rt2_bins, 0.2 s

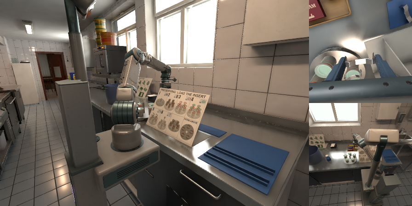R 557 261 176, -11 -7 -99, -22 -97 9, 64. Base. Camera -233 -610 429, 59 76 -25, 79 -62 -3

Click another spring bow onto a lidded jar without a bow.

0 117 169 127 128 128 147 129 128 128 128
